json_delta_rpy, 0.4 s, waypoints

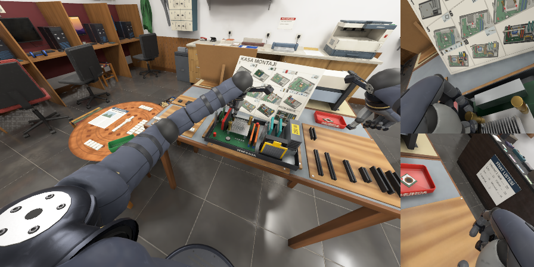R 747 -343 921, 0 1 -100, 56 -83 0, 25, tips 17 19 106, 16 75 108, 6 44 74, -10 40 66, -21 39 60. L 698 124 888, 1 1 -100, -96 -28 -1, 3, tips 13 -34 125, 16 -60 126, 7 -45 69, -10 -41 63, -22 -40 56. Base. Camera 125 36 1263, 66 32 -68, 44 -90 0

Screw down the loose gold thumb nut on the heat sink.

{"right": {"position": {"x": 0.2, "y": 0.2, "z": -0.1}, "rotation": {"roll": 0.0, "pitch": 0.0, "yaw": 0.1}, "thumb": {"thumb_x": 0.1, "thumb_y": -0.1, "thumb_z": 0.0}, "index": {"index_x": -0.1, "index_y": 0.5, "index_z": 0.0}, "middle": {"middle_x": 0.0, "middle_y": 0.1, "middle_z": -0.4}, "ring": {"ring_x": -0.1, "ring_y": 0.4, "ring_z": -0.6}, "little": {"little_x": 0.3, "little_y": 0.0, "little_z": 0.1}}, "left": {"position": {"x": 0.2, "y": 0.2, "z": -0.5}, "grip": 0.00, "thumb": {"thumb_x": -1.4, "thumb_y": -17.7, "thumb_z": -3.2}, "index": {"index_x": 4.0, "index_y": 14.5, "index_z": -5.1}, "middle": {"middle_x": -0.1, "middle_y": -0.1, "middle_z": -0.6}, "ring": {"ring_x": 0.0, "ring_y": 0.0, "ring_z": -0.6}, "little": {"little_x": 0.3, "little_y": 0.0, "little_z": -0.4}}}
